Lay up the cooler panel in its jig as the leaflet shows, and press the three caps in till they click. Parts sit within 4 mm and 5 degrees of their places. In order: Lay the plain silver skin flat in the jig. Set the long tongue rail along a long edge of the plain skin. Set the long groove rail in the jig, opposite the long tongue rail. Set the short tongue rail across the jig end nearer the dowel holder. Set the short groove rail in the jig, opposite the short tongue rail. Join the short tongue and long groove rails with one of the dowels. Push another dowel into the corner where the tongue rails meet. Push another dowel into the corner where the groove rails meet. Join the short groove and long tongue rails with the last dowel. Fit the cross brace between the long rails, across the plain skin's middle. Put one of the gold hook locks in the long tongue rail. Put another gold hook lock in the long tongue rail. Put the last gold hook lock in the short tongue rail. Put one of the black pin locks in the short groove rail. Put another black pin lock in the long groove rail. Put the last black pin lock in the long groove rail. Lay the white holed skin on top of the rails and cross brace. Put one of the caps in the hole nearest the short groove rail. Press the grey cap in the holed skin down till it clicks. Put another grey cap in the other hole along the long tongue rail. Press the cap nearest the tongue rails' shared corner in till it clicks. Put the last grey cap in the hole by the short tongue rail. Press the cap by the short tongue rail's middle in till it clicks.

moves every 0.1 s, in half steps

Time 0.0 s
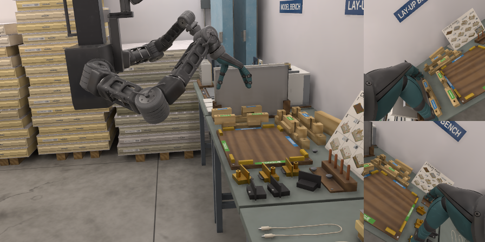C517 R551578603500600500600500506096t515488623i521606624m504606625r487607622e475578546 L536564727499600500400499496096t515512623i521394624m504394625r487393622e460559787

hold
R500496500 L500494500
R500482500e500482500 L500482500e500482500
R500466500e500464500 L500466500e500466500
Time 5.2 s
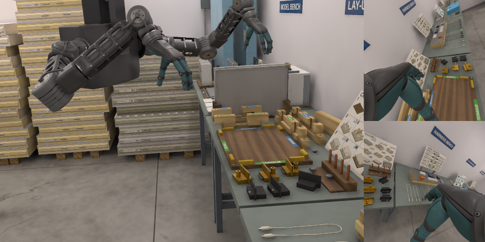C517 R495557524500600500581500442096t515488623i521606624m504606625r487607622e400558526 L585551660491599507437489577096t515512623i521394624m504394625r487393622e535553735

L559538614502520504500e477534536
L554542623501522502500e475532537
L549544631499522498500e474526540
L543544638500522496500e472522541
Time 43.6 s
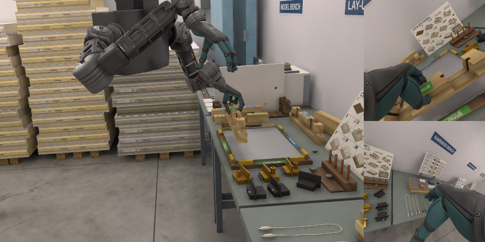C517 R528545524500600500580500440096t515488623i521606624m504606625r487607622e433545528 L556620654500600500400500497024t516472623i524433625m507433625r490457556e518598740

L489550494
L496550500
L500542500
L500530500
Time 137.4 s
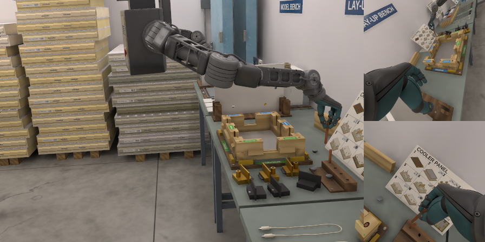C517 R639618589500600502598499520000t515538624i525554626m507554625r490542559e535552546 L543592766499600500422500562053t515487624i523420625m506419626r490460566e441526806

R480494607500476500500
R480496607498476501500i498495498r500500499e521506523
R479496610498474501500t501506498e525506528
R480492609500476500500m499498499e524510531
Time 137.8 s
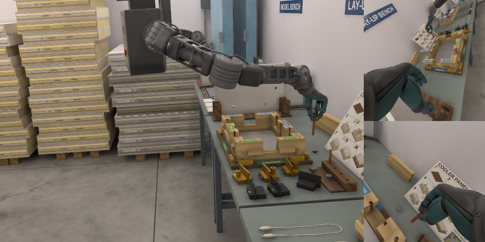C517 R635617612500600501592499538001t515538624i524554625m507554625r490542558e539554551 L543592766499600500422500562053t515487624i523420625m506419626r490460566e441526806

R480494607501476502500e524512535
R478494608501476502500e527512541
R480494607500476500500e527512543
R480494607500476500500e527512547
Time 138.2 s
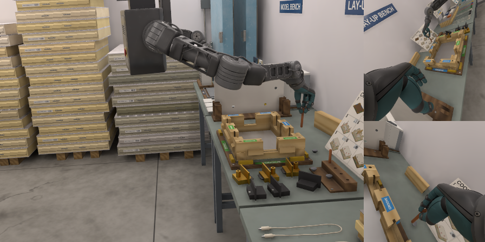C517 R630616636499600501584500554000t515538624i524553625m506554625r490542558e545557560 L543592766499600500422500562053t515487624i523420625m506419626r490460566e442526806

R480492607500476500500e530510552
R478494608500476500500
R477496606500476500500
R480492607500476500500
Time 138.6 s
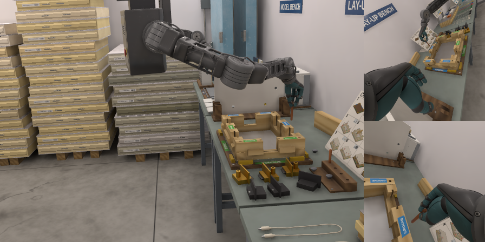C517 R625615659499600501573500568000t515538624i524553625m506554625r490542558e551559572 L543592766499600500422500562053t515487624i523420625m506419626r490460566e441526806

R480494607500476500500
R478494608499476498500
R478494608499476498500e523496577
R480494607500476500500
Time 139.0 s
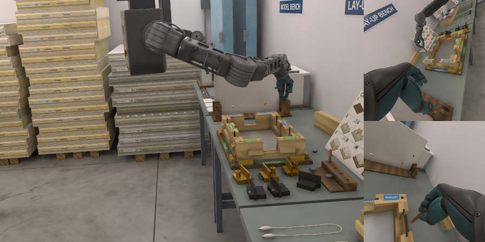C517 R620613682499600500559500581000t515538624i524553625m506554625r490542558e556560588 L543592766499600500422500562053t515487624i523420625m506419626r490460566e441526806

R480492603500478500500
R480496594500480500500
R487506565500486500500
R494514531500492500500
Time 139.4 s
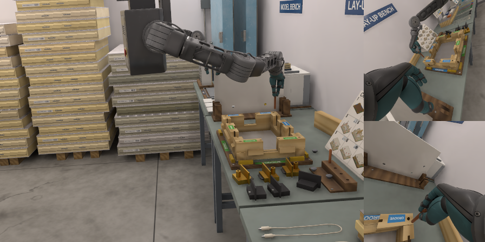C517 R617613702499600500547500588000t515538624i524553625m506554625r490542558e558559605 L543592766499600500422500562053t515487624i523420625m506419626r490460566e441526806

R498516510
R500510504
R500504504
R499502503
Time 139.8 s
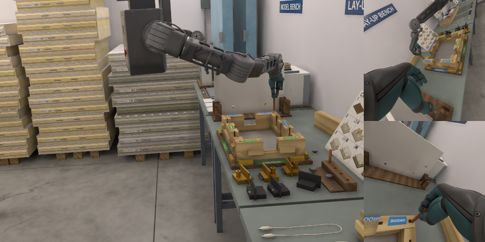C517 R616615704499600500546500589000t515538624i524553625m506554625r490542558e558560607 L543592766499600500422500562053t515487624i523420625m506419626r490460566e441526806

hold
hold
hold
R499508498505500502500
